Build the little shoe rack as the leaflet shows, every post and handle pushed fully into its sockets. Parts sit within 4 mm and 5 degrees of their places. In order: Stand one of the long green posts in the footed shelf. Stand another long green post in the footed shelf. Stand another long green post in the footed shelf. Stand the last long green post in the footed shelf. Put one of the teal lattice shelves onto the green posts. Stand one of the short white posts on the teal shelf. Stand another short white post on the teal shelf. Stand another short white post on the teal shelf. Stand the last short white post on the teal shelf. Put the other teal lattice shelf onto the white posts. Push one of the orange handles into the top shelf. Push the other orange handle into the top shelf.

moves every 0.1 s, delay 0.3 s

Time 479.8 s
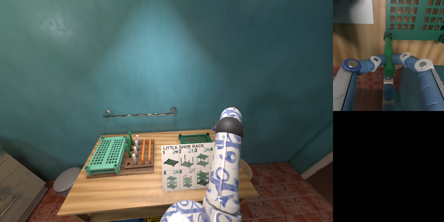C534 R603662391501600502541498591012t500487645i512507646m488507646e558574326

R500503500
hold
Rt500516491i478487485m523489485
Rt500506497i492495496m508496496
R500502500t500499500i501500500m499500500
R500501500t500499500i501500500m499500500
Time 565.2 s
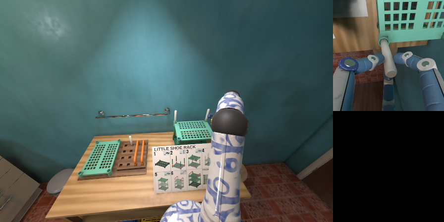C534 R590630389507599515545484588022t500481646i517510646m484509646e545554310

R500497500t500497500i503501500m498502500
R500488500t500495500i504502500m496502500
R499478500
R496469500
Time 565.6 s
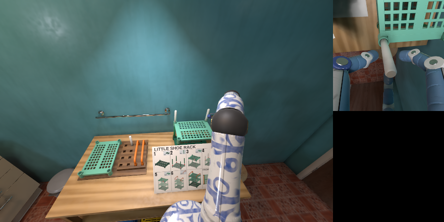C534 R590629389507599515545484588041t500471647i525515646m475514646e545554310

R488468501500499500500m499501500
R470479503501495500500
R454493505502491500500
R446504506502491500500
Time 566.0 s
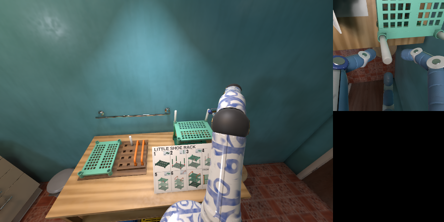C534 R587618389507599515545484588049t500467647i528516646m472516647e544553308

R446511506502491500500
R446514506502491500500
R447515505502492500500
R447515505502492500500
